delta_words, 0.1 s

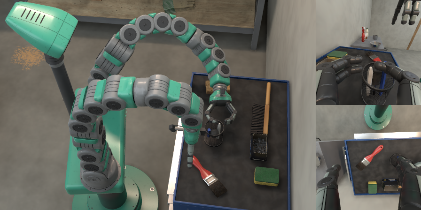R 48 1476 856, 0 100 0, 14 0 99, 126, tips 0 -75 146, 12 74 147, -12 74 147. L 177 1575 1022, -4 15 -99, -100 -2 4, 23, tips 0 21 129, 12 -19 131, -12 -19 131. Camera 2661, -4 81 58, 100 5 0

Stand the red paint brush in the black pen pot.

R left 16 near 39 cw 5 L left 3 up 24 away 9 tipaway 5 ccw 1 tipleft 2 open 2t500501500i500499500m500499500
